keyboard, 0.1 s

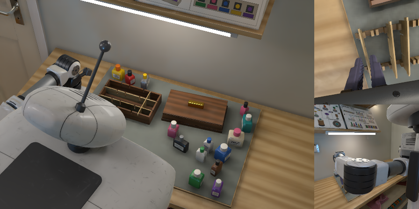R -283 1224 1056, 1 100 0, 93 -1 -37, 14. Base. Camera 1303, 1 75 66, 100 -1 0

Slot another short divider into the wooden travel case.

> a1 f1 s1
